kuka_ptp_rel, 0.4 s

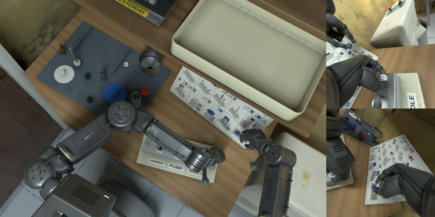R joints 108 51 -106 74 126 -63 -44, 601 -261 172, 0 1 -100, 51 86 0, 8, tips 12 29 104, 20 50 105, 5 50 105, -8 34 56, -18 32 50. L joints 91 -7 -94 80 59 -66 63, 493 -212 81, 0 0 -100, -84 54 0, 17, tips 13 -24 105, 20 -53 105, 5 -54 105, -9 -36 47, -18 -35 43. Torso joints 718. Base. Camera 182 -125 1251, 29 17 -94, 60 -79 5

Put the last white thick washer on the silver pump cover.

R: GRIP(7.8)
L: PTP_REL {A1 1.88, A2 0.57, A3 1.91, A4 0.78, A5 1.89, A6 -1.75, A7 -0.97}
L: GRIP(29.2)
L: SET_thumb({thumb_x -0.1, thumb_y 5.9, thumb_z 0.0})
L: SET_index({index_x 0.1, index_y -6.9, index_z 0.0})
L: SET_middle({middle_x 0.0, middle_y -6.1, middle_z 0.2})
L: SET_ring({ring_x 0.2, ring_y 1.2, ring_z 3.4})
L: SET_little({little_x -0.6, little_y 0.2, little_z 1.6})
